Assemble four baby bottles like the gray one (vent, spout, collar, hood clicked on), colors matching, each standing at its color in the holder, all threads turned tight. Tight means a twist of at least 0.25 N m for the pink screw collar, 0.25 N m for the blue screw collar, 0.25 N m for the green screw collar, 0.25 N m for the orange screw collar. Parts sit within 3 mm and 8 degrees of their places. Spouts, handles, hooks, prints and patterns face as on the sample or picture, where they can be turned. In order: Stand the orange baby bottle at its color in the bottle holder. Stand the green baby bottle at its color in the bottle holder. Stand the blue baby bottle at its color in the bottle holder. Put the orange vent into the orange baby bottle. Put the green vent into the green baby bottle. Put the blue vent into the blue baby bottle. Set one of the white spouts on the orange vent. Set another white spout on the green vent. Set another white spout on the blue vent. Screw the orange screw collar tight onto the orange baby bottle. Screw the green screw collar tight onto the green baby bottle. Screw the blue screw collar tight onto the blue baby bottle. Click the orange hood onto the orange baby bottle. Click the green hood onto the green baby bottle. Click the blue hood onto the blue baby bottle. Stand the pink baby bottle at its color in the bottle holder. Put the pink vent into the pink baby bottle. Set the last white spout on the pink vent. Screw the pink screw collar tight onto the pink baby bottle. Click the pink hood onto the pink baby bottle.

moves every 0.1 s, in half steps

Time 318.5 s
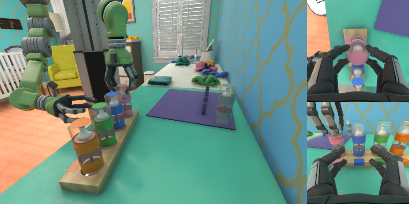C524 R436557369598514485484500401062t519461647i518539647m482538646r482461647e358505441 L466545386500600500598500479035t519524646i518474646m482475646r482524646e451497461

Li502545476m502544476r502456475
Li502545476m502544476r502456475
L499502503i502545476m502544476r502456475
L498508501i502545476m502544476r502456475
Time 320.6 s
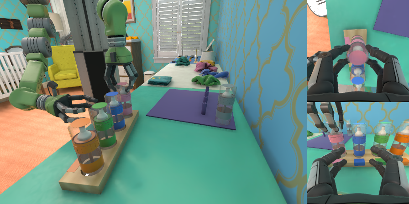C524 R436557369598514485484500401062t519461647i518539647m482538646r482461647e358505441 L466543387500600500598500479035t519525646i518474645m482476645r482524646e451496461

hold
hold
hold
L498504504
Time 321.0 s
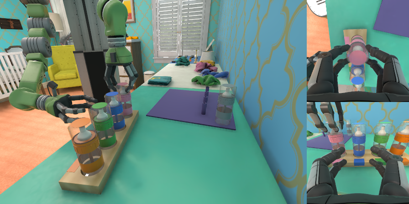C524 R436557369598514485484500401062t519461647i518539647m482538646r482461647e358505441 L466544386500600500598500479035t519525646i518474645m482476645r482524646e451496461

L499508503t499475490i500535485m500534485r500465484
L498508501t500491498i500513497m500513497r500487497e501512494
Re501500497 Lt500501500i500500501m500500501r500500501
Lt500501500i500499500m500499500r500501500
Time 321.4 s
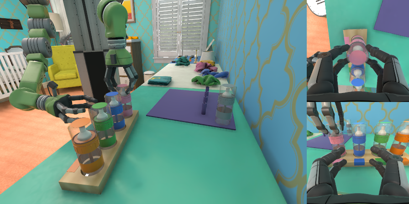C524 R436557369598514485484500401062t519461647i518539647m482538646r482461647e358506441 L466545386500600500598500479037t520526646i518473646m482474646r482525647e451498460

Lt500502499i500499499m500499499r500501499
Lt500502499i500499499m500499499r500501499
Lt499505500i500495500m500495500r500507500
Lt499507500i500493500m500492500r500509500
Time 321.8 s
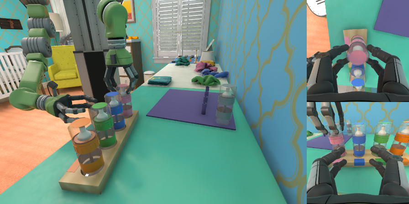C524 R436557369598514485484500401062t519461647i518539647m482538646r482461647e358505441 L466545386500600500598500479043t520529645i518470646m482472646r482528646e451498460

Lt499506501i500492501m500492501
Li500497501m500496501r500504501
Lt500501501i500500501
hold
Lr500499500
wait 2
